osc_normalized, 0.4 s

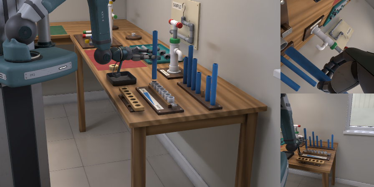R 240 532 970, 79 61 -6, -61 79 2, 16, tips 15 32 124, 23 62 126, 6 63 125. Base. Camera 1358 -743 1408, -64 68 -34, 73 69 0

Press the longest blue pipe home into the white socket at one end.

[-0.011, -0.011, -0.010, 0.001, 0.000, 0.007, 0.98, -0.007, 0.003, -0.001, 0.000, 0.000, 0.000, 0.000, 0.000, 0.000, 0.000, 0.000, 0.000]
